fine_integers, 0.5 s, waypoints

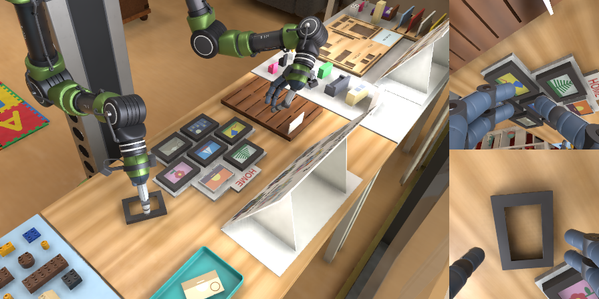R 410 -264 64, -1 0 -100, -84 54 1, 81, tips 0 -49 146, 12 49 147, -12 48 147. L 508 198 132, -34 -37 -87, 74 -67 0, 19, tips 0 19 145, 12 -17 147, -12 -17 146. Base. Camera 924 -625 839, -41 57 -71, 79 61 4
40986,-26380,6359,15127,-27485,-75,8094,0,-4945,14570,1151,4874,14700,-1152,4845,14670,50795,19840,13165,26055,11471,-6952,1900,0,1894,14500,1151,-1718,14661,-1152,-1715,14649,0,0,0

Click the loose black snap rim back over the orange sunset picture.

40902,-26428,1880,15002,-27542,-77,8159,0,-4926,14565,1151,4836,14701,-1152,4881,14669,50783,19843,13165,26052,11470,-6954,1890,0,1923,14496,1152,-1666,14639,-1151,-1663,14626,-1,-2,2
